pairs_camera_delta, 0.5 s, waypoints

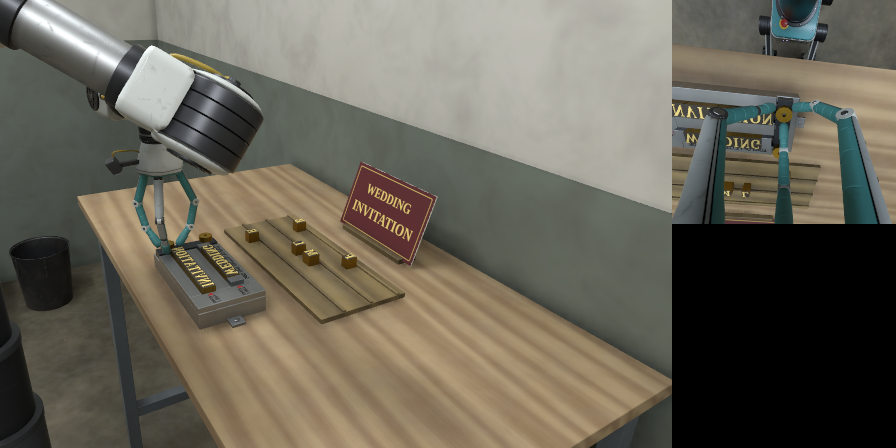R -322 37 1069, -3 92 40, -15 -40 90, 30, tips 0 -22 200, 19 10 200, -19 11 199. Base. Camera 529, 3 -92 -40

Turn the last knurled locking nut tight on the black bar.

position x=-1 y=+0 z=-1 rotation rx=-0.4 ry=+4.1 rz=+2.1 grip=-24 thumb thumb_x=+0 thumb_y=+19 thumb_z=-6 index index_x=-22 index_y=-12 index_z=-8 middle middle_x=+20 middle_y=-11 middle_z=-7 | base forward=+0 left=+0 turn_left=+0.0
